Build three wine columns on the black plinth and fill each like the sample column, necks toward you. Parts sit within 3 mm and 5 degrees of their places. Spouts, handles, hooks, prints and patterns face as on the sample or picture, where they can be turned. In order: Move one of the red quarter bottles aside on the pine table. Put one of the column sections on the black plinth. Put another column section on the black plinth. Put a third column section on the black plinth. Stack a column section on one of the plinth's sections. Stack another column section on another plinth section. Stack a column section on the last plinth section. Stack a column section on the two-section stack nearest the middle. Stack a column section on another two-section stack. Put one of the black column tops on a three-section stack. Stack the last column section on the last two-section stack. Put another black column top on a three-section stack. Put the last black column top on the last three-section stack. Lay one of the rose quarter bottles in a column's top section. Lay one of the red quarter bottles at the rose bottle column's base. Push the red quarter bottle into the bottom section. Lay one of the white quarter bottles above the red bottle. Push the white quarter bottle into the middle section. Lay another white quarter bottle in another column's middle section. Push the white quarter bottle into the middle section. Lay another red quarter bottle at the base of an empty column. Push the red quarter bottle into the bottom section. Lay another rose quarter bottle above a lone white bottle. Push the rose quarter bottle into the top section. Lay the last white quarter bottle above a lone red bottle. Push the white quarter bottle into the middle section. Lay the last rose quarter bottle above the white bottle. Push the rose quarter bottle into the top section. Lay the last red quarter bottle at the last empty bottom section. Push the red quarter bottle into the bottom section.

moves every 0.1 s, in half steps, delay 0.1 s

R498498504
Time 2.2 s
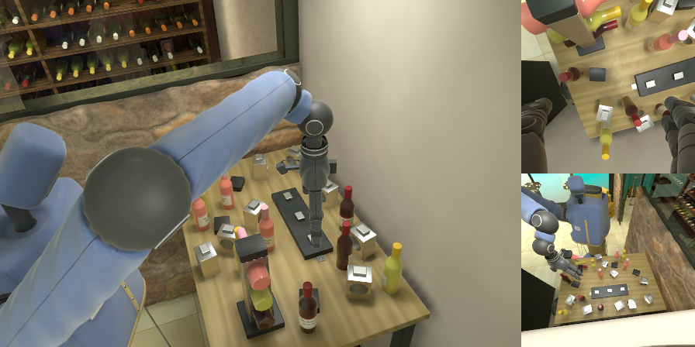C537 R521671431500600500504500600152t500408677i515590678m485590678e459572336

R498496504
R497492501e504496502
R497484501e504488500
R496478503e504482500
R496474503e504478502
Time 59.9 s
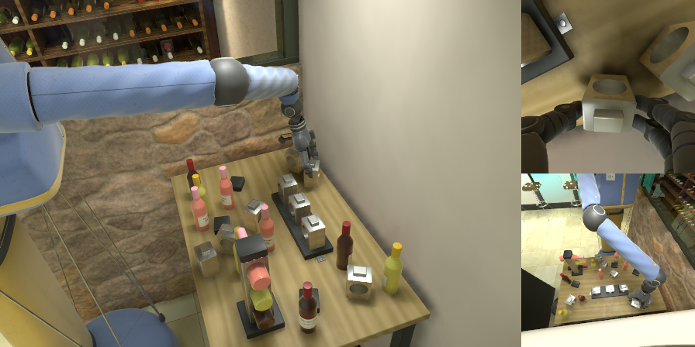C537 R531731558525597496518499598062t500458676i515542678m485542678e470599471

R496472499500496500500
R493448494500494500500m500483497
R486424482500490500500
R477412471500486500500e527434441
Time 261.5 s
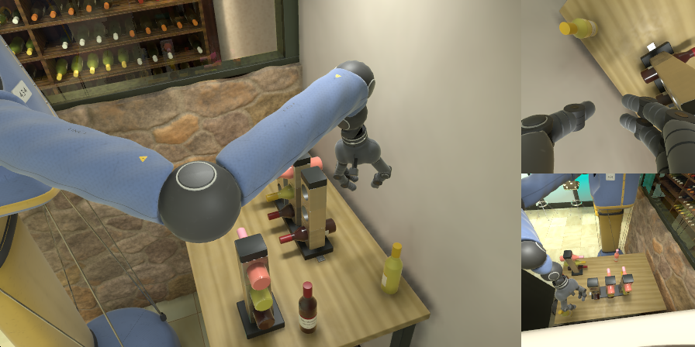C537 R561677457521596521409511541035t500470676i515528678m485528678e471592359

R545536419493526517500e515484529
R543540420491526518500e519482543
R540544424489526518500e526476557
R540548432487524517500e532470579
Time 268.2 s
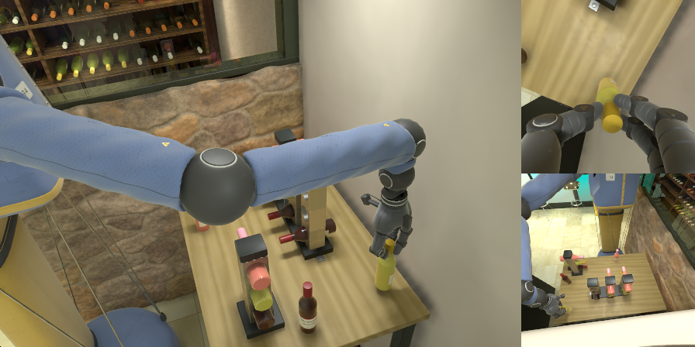C537 R571706428506600503580493560010t500483676i515517677m485516678e475595370

R496496501502536501500
R496496501502534501500
R496496501502526499500
R496498501502516499500
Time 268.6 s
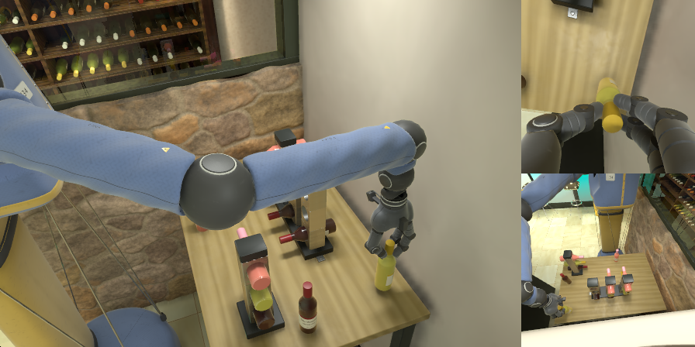C537 R571707428506600503592493539010t500483676i515517677m485516678e474598369

R496498501500508500500
hold
hold
hold
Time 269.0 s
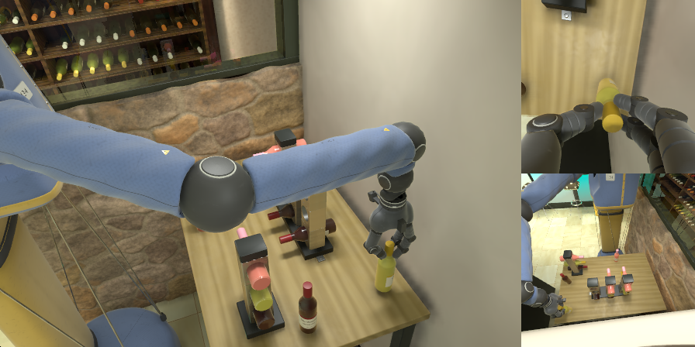C537 R571707428506600503593493535010t500483676i515517677m485516678e474598369

hold
R496498501
R498502501499500502500
R498504501498500501500
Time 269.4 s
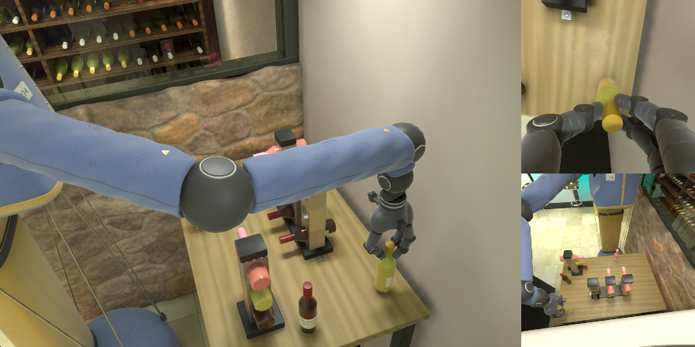C537 R570708428505600503593494535010t500483676i515517677m485516678e474599370

R497504503498500501500
R497504503
R498502501
R496500499
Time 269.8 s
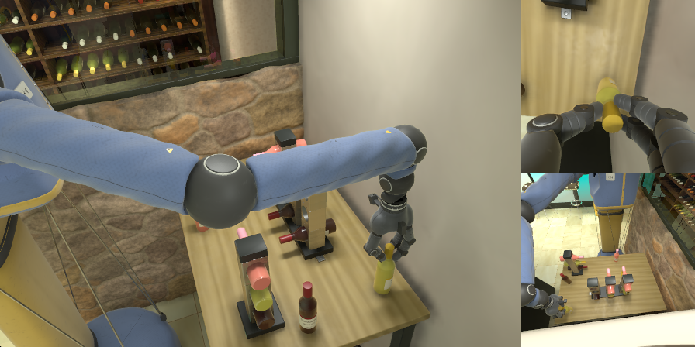C537 R571711428505600502593495535010t500483676i515517677m485516678e475600372

R496500499t500517493m500485493
hold
hold
R496498501t500513495i500489496m500488495
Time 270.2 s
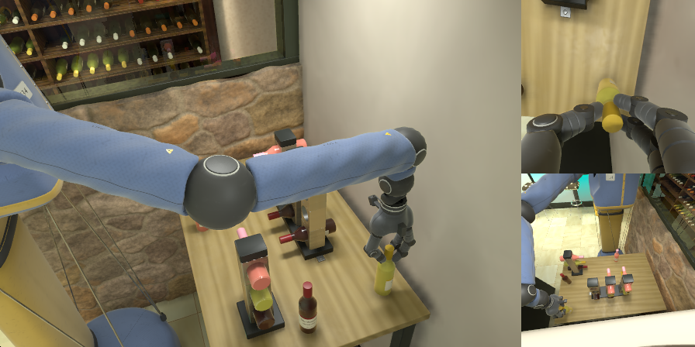C537 R571711428505600502593495535010t500483676i515516677m485516677e475600372

R496496501t500504499i500496499m500496499
Rt500499500i500501500m500501500
Rt500498500i500502500m500502500
Rt500497500i500503500m500503500
Rt500496500i500504500m500504500
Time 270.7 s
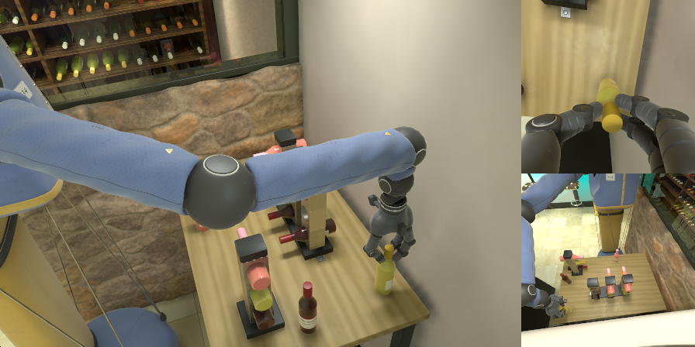C537 R571711428505600502593495535015t500481676i515519678m485518678e475600372

Rt500497500i500502500m500503500
R498480501t500491500i500511500m500511500e507488512
R498458501t500483500i500520500m500518500e510468509
R496452501499498498500t500476501i500527500m500523500e508466502
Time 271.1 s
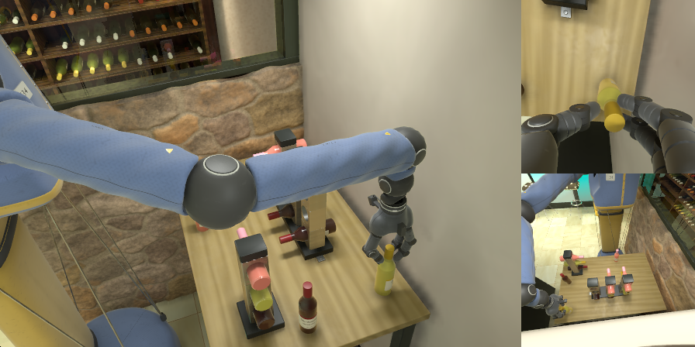C537 R571709428505600502593495535030t500474676i515527678m485526678e475596371

R493464502499494496500t500482500i500517500m500517500e502476494
R493478502500486492500i500508500e498488485
R496488501501478488500i500501500e491496473
R494492498500472485500
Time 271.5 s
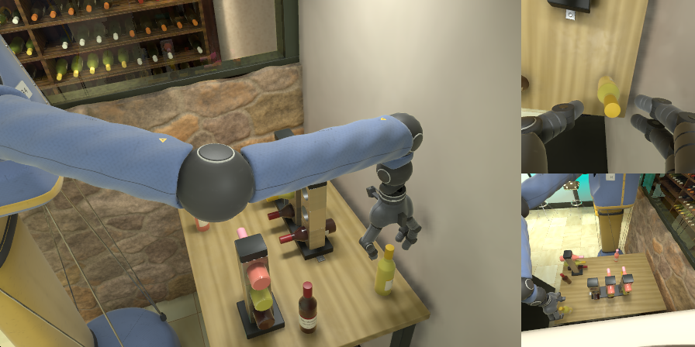C537 R570703428509600502590491543071t500453676i515547678m485546678e473592365

R492492498497470482500t500499500
R490490497495470482500
R490490499493468481500e483506464
R492490500492468483500e485508471
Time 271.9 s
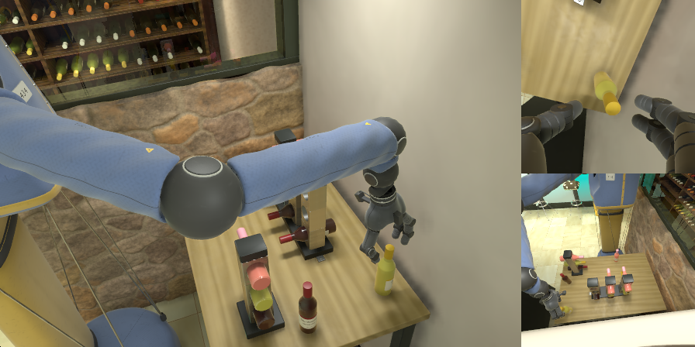C537 R570701427522598502576482562072t500452676i515547678m485546678e469591356

R492492498492468483500
R494492500490468483500
R494494498490470483500
R495492503490470483500
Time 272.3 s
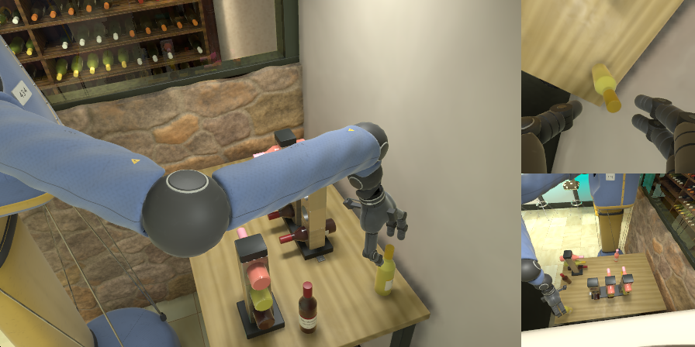C537 R569700427533594502556478580072t500452676i515547678m485546678e465590349

R496492501490470483500
R499492504490468483500
R498492506492468483500
R499492504493468481500e483496472
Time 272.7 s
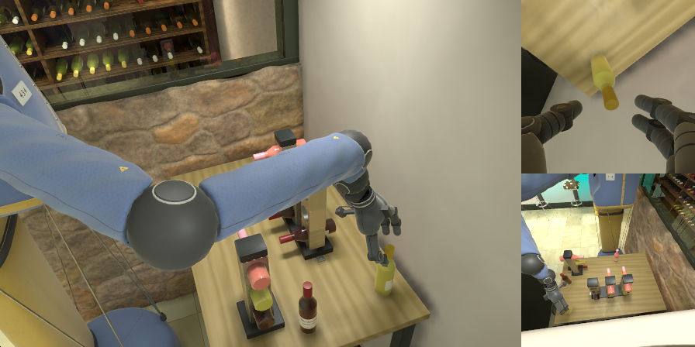C537 R570699427544589504532479592072t500452676i515547678m485546678e462590342

R499492504493470481500
R499490504492470483500
R497492503490468483500
R498494501491468481500
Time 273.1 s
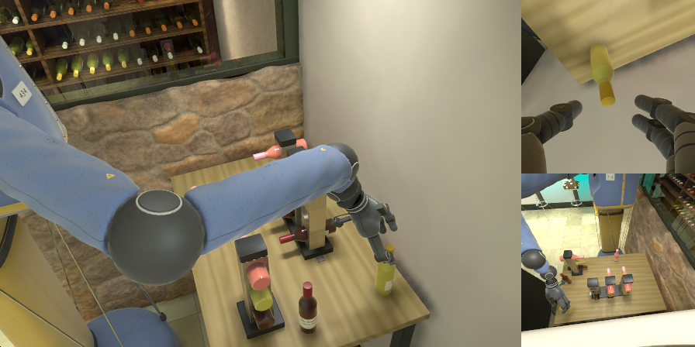C537 R570698428554584510507483598072t500452676i515547678m485546678e458589336

R496494501491470481500
R496494501489472480500
R496496501488472482500
R496502501490478485500
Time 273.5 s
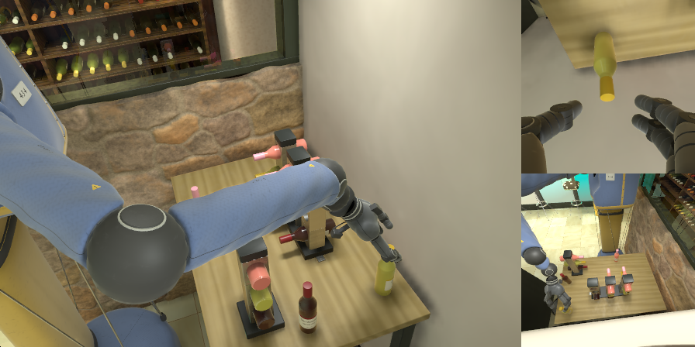C537 R570697428562577516483493598072t500452676i515547678m485546678e453589331

R496504501491484487500
Re499498498
R498498501499498498500
hold
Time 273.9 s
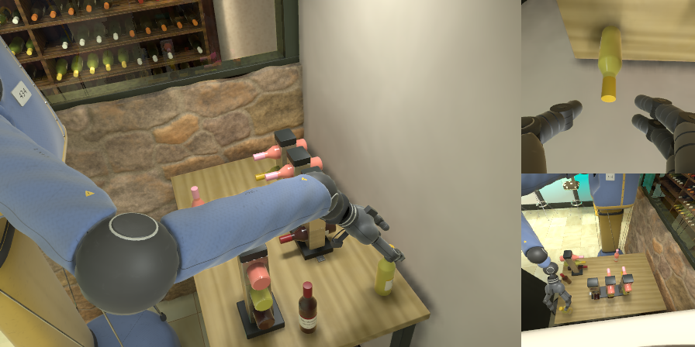C537 R570698428566573519473500596072t500452676i515547678m485546678e453589330

hold
hold
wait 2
R500496500
hold
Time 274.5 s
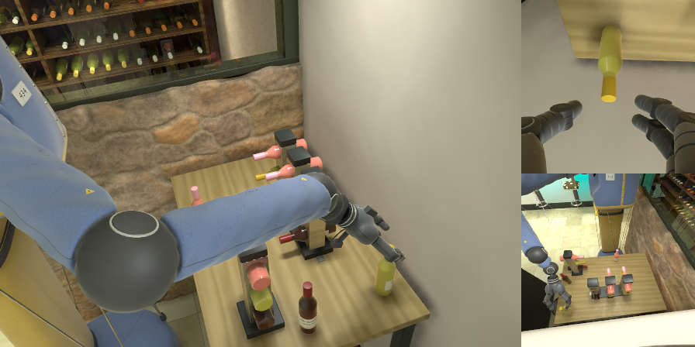C537 R570698428566573519473500596072t500452676i515547678m485546678e453589330

hold
R498518501t500502500i500498500m500498500
R498540501t500505500i500495500m500495500
R496560501
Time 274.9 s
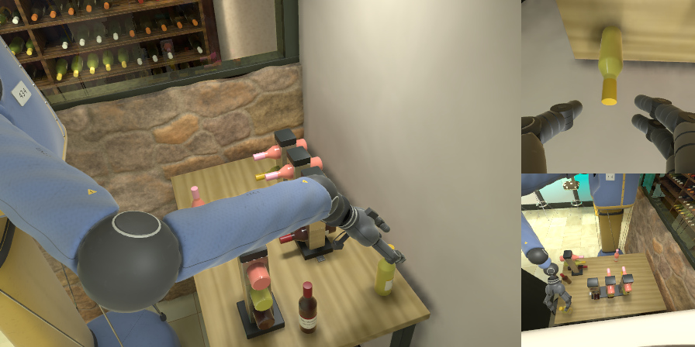C537 R571703428566573519473500596069t500454676i515545678m485544678e453591331

R498570501501500498500t500505500i500495500m500495500
R496572501t500505500i500495500m500495500e511534522
R496564501t500505500i500495500m500495500
R496550501t500505500i500495500m500495500
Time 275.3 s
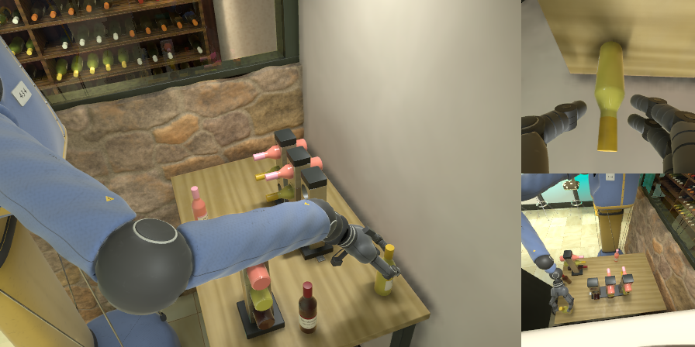C537 R571719428566573519473500596056t500460676i515539678m485539678e455598335

R496538501t500505500i500495500m500495500
R496522501t500505500i500495500m500495500
R498510501t500505500i500495500m500495500
Rt500505500i500495500m500495500
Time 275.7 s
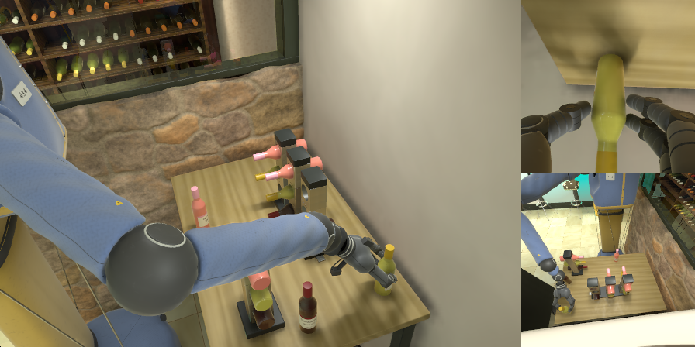C537 R570725428566573519473500596045t500466676i515533678m485533678e456602336

Rt500505500i500495500m500495500
Rt500501500i500499500m500499500
Rt500508497i500494498m500494498
Rt500516495i500488497m500488497
R498498501t500521493i500484495m500484495
R496496501498498499500i500485496
R496486501i500484496m500484496
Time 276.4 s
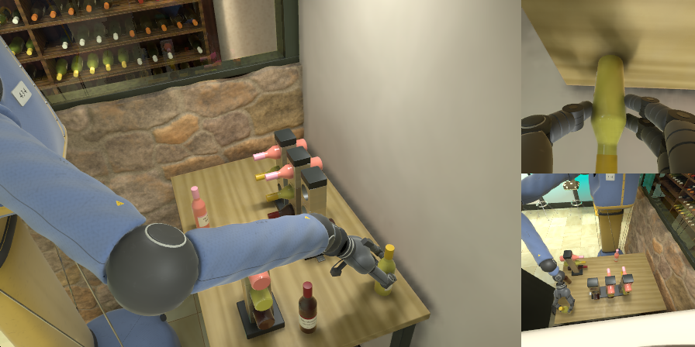C537 R571726428566573519473500596039t500469676i515530678m485530678e456602336

R496476501495496496500
R495470505489490495500
R486470506481482493500
R475466510478478490500e503474497
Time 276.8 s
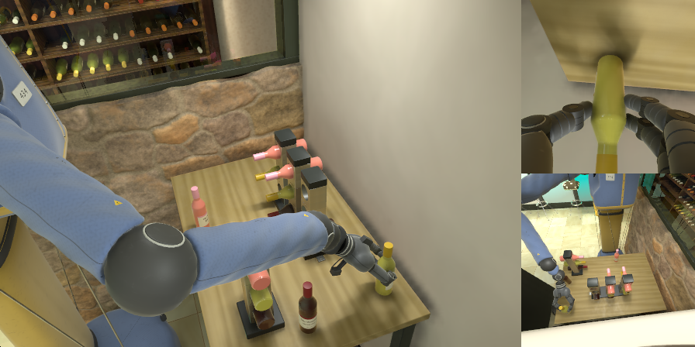C537 R570723428566572518469505595039t500469676i515530678m485530678e455600336

R466464509475476491500e501476496
R459464514474476491500e498480493
R453466514474476491500e498478493
R450464517473476493500e499478496
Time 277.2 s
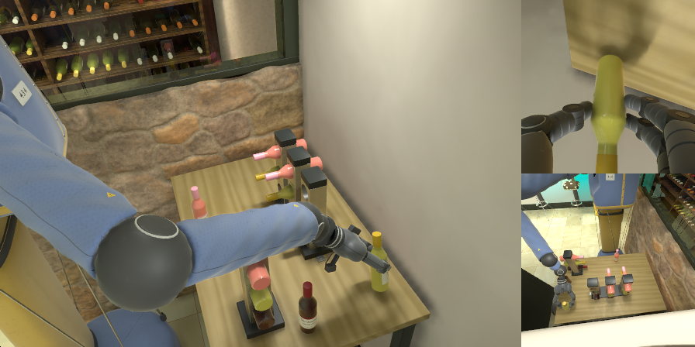C537 R562716430569571516452527584039t500469676i515530678m485530678e455593333

R445464518471476494500
R440466521472476494500
R438466522472478494500
R437468524472478494500
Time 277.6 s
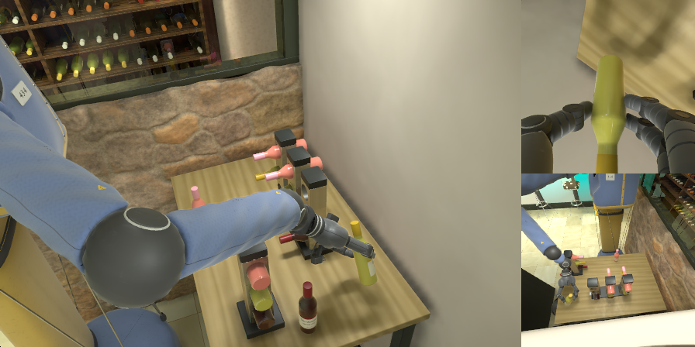C537 R550709433569571514440546566039t500469676i515531678m485530678e454588331

R437470526472476494500e503482503
R438474529472476494500e509480507
R438476531472476494500e511482513
R437480532472476494500
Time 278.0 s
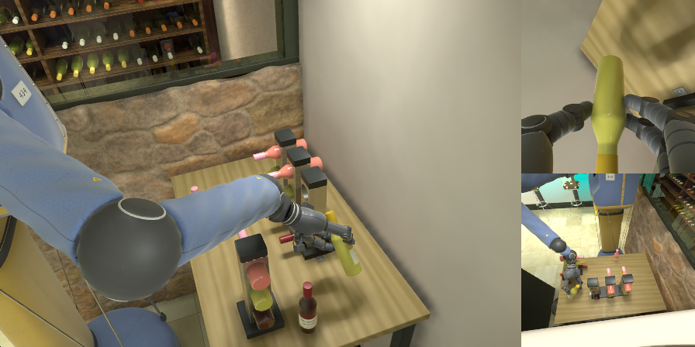C537 R537704439570570512433560543039t500469676i515531678m485531678e455583332

R439484533472476494500
R439488533472474496500
R439492533472474496500
R441496534472476494500e524494532
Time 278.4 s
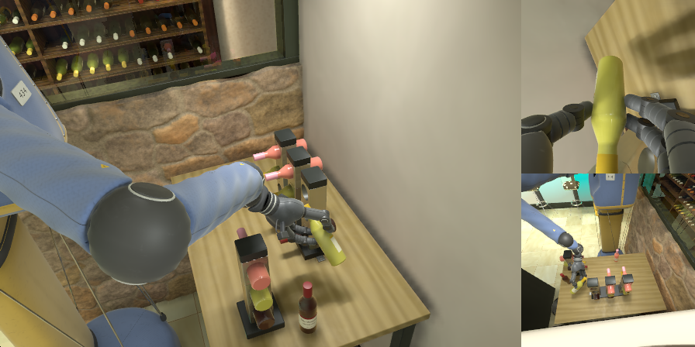C537 R524702445571570511429569516039t500469676i515531678m485531678e458582336

R441500534473476493500e523498536
R441502533473474493500e511520522
R440504529473474493500e505530512
R439506527475474493500e511516522
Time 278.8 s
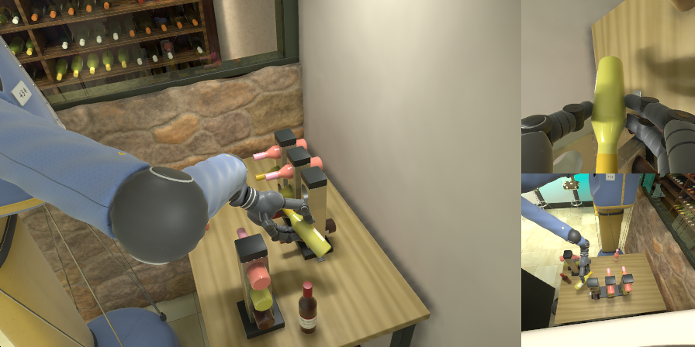C537 R512703452572568511433573488039t500469676i515531678m485531678e462585342

R441506527475476491500e519508530
R446506524474476491500e509522519
R449506521474476491500e506520514
R455508514473476493500
